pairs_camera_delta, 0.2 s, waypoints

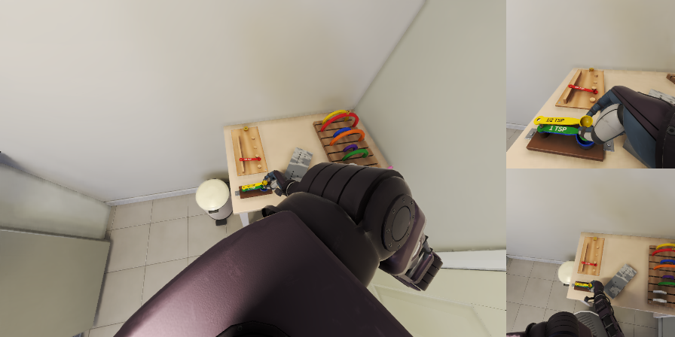R 51 59 702, -64 33 70, 4 -89 46, 9, tips 13 23 105, 13 52 105, 6 37 55, -9 34 51, -17 33 47. Base. Head -40 62. Camera 704, 0 -47 -88

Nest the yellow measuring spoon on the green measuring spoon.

position x=+0 y=+0 z=+1 rotation rx=+0.5 ry=-1.8 rz=+1.0 grip=-9 thumb thumb_x=+1 thumb_y=+10 thumb_z=-3 index index_x=+1 index_y=-10 index_z=-3 middle middle_x=+0 middle_y=+0 middle_z=-1 ring ring_x=+0 ring_y=+0 ring_z=-1 little little_x=+1 little_y=+0 little_z=+1 | base forward=+0 left=+0 turn_left=+0.0
